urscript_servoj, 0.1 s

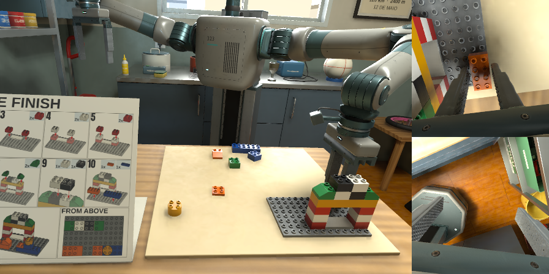R joints 126 63 -106 117 -68 98 -127, 484 -358 271, 0 0 -100, 0 -100 0, 128. L joints 105 66 -119 94 -85 74 -34, 579 505 36, 0 0 -100, -87 -50 0, 39. Torso joints 634. Base. Camera 1198 438 399, -83 -39 -39, -44 90 5
servoj([2.2068, 1.0944, -1.8527, 2.0342, -1.1886, 1.7020, -2.2174]) # right
rq_move(0) # right
servoj([1.8303, 1.1499, -2.0764, 1.6426, -1.4809, 1.2935, -0.5984]) # left
rq_move(177) # left
set_torso([0.634])
set_base([0.000, 0.000, 0.0000])

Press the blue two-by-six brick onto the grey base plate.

servoj([2.2057, 1.0955, -1.8532, 2.0361, -1.1903, 1.7003, -2.2169]) # right
servoj([1.8816, 1.1533, -2.0875, 1.6724, -1.4652, 1.3274, -0.5782]) # left
rq_move(169) # left
set_torso([0.635])
set_base([0.000, 0.000, 0.0003])
